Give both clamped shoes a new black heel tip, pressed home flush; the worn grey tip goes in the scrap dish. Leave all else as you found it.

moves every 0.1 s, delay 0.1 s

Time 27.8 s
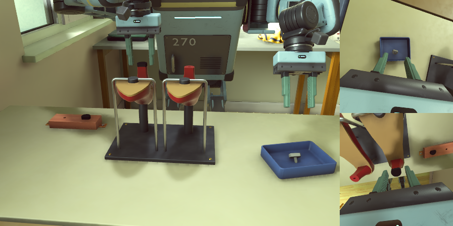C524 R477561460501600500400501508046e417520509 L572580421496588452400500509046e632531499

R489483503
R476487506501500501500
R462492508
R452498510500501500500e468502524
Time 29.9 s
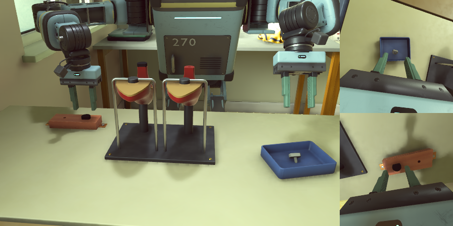C524 R431598470500600501400500510046e389538535 L572580421496588452400500509046e632531499

R499505500
R499510500499500501500
R499513500
R500512500
R500511499
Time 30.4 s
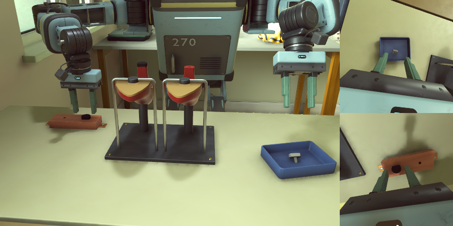C524 R431602470499600500400499510046e389539536 L572580421496588452400500509046e632531499

R500509499
R500505500
hold
hold
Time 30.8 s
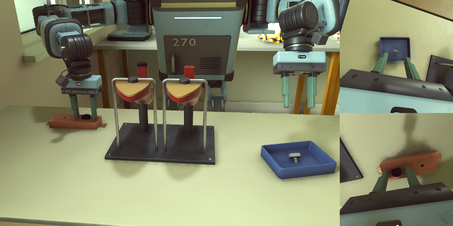C524 R431605470499600500400499510046e389540535 L572580421496588452400500509046e632531499

R500500500500500500475
hold
hold
hold
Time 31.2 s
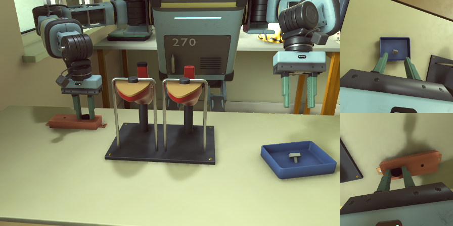C524 R431605470499600500400499510027e389540535 L572580421496588452400500509046e632531499

hold
hold
R500493500
R500485500
R500477500
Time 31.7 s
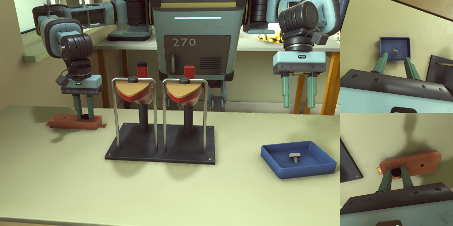C524 R431604470499600500400499510026e389540535 L572580421496588452400500509046e632531499

R501471500
R506461499500500499500e502484497
R512453498e505481493
R516450497e508481489
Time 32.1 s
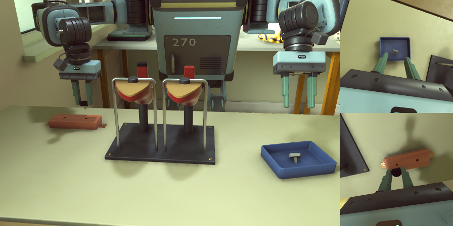C524 R432591470500600500400500510026e389535535 L572580421496588452400500509046e632531499

R518449497e511480488
R519450497e511480488
R522451496501500499500e514478486
R528454495e519480481
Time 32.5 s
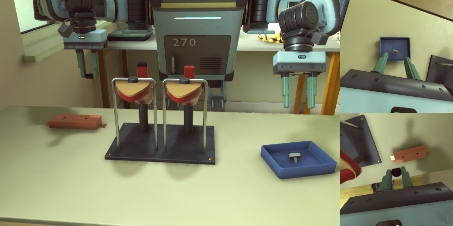C524 R439569468500600500400500510026e393527531 L572580421496588452400500509046e632532499

R534459494e523479479
R541469492500500500500
R547477491
R551487491
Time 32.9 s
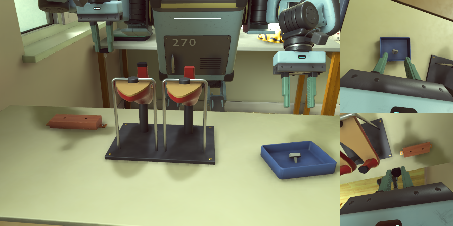C524 R453552466500600500400500510026e403518521 L572580421496588452400500509046e632532499

R553494490
R553498490e537491478
R553499490e539491480
R553499491e542492481
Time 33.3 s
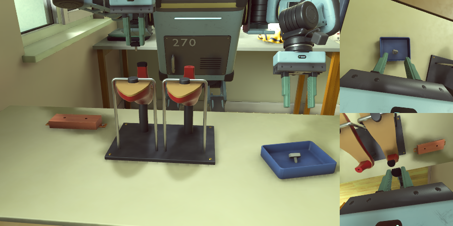C524 R476548462500600501400500510026e419514510 L572580421496588452400500509046e632532499

R553500491
R548500491
R541501493
R530501495
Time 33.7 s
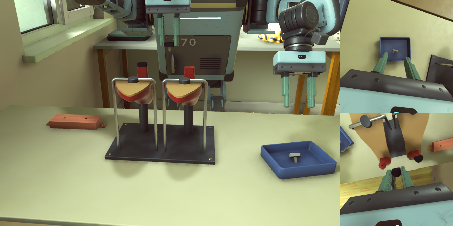C524 R499548458500600501401500510026e437511502 L572580421496588452400500509046e632531499

R520503496
R512506497
R507509499
R503506500
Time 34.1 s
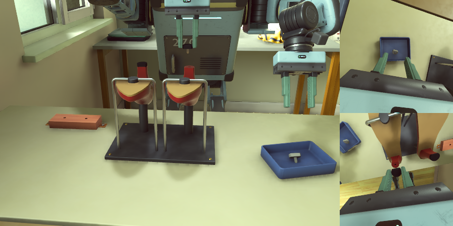C524 R509549456500600500401500510026e447512500 L572580421496588452400500509046e632531499

R501502500
hold
hold
hold
R500505500
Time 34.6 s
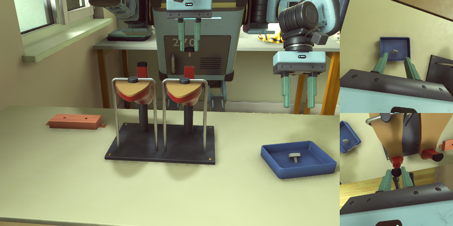C524 R509551456500600500400500510026e447513500 L572580421496588452400500509046e632532499

R500511500500499500500
R500514500e496504500
R500513500
R500510501
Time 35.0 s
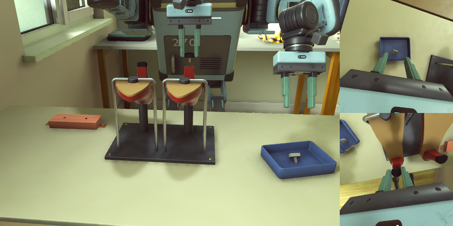C524 R509555456500600500400500509026e446514499 L572580421496588452400500509046e632532499

R500509501
R499507500
R499506499
R500504499
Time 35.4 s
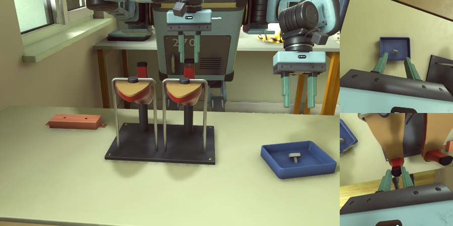C524 R509559456500600500400500509026e445516499 L572580421496588452400500509046e632532499

hold
hold
R500503499500500500490
hold
R500505499
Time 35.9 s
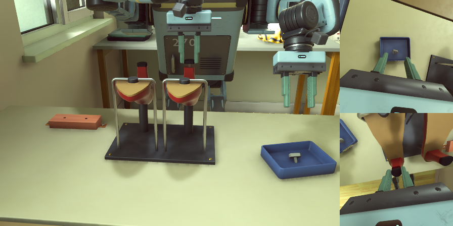C524 R509559456500600500400500509026e445516499 L572580421496588452400500509046e632532499

R500508499
R500511499
R500513500
R500515500
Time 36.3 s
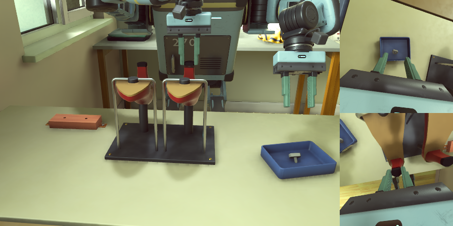C524 R509560456501600500400501509026e445517499 L572579421496588452400500509046e632532499

R500518500
R500518500
hold
hold
R500511500
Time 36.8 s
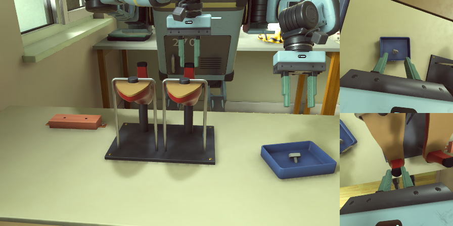C524 R509561456501600499400501509026e444518499 L572579422495588452400500509046e632532499

R500507500
R500502500
R500498500
hold
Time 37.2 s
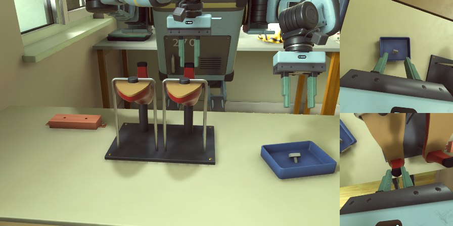C524 R510561456500600500400500509026e445518499 L572580421496588452400500509046e632532499

R500497500
hold
hold
R500497500500500500520
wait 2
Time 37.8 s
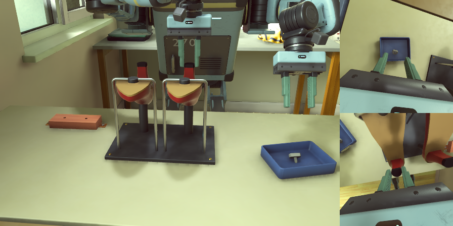C524 R509561456500600500400500509035e445518498 L572580421496588452400500509046e632532499

R500501501
hold
hold
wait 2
R500494500
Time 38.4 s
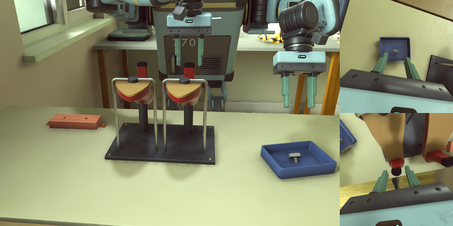C524 R509561456500600500400500509046e445518499 L572580421496588452400500509046e632532499

R499486501
R494480506e494487505
R488478512
R480480519
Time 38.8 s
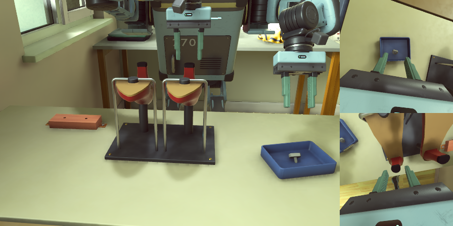C524 R509556457500600500400500509046e444515499 L572580421495588452400500509046e632532499

R475486523 L500500500
R479491520
R487495513
R494498506
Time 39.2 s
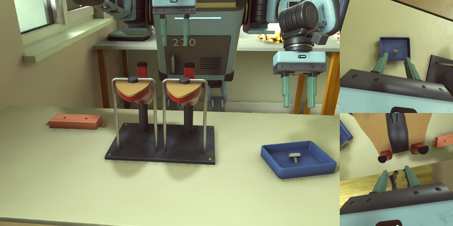C524 R499549466500600500400500509046e433512504 L572579421496588452400500509046e632531499

R498499502500500500500
hold
hold
hold
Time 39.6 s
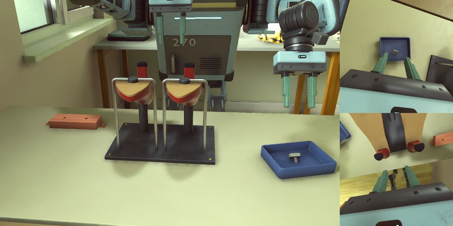C524 R498548467500600500400500509046e431512504 L572580421496588452400500509046e632531499

hold
hold
hold
hold
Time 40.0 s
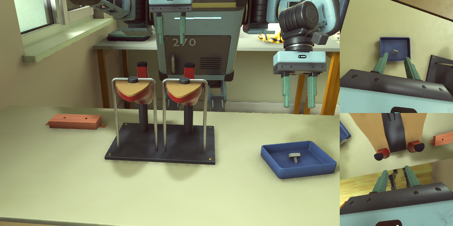C524 R498548467500600500400500509046e431512504 L572580421496588452400500509046e632531499

hold
hold
hold
hold
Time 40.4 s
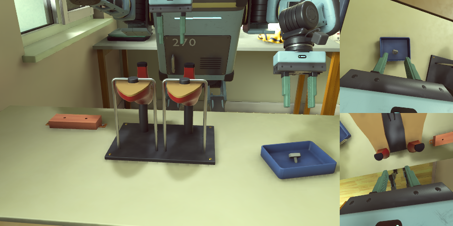C524 R498548467500600500400500509046e431512504 L572579421496588452400500509046e632531499

done
